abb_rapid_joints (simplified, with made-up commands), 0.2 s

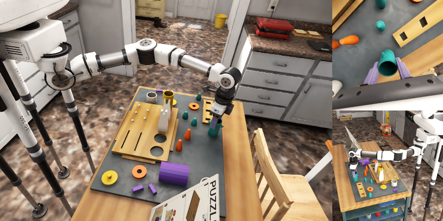R joints -33 101 96 61 78 90 -4, 893 30 83, 1 0 -100, 40 92 0, 45. Torso joints 651. Base. Camera 748 -619 672, -9 75 -66, 98 17 7
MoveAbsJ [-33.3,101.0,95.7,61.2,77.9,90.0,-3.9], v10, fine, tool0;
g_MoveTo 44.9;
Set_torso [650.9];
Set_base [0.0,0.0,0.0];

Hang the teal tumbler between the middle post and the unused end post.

MoveAbsJ [-33.3,101.2,95.6,61.1,77.8,90.2,-3.9], v10, fine, tool0;
g_MoveTo 34.9;
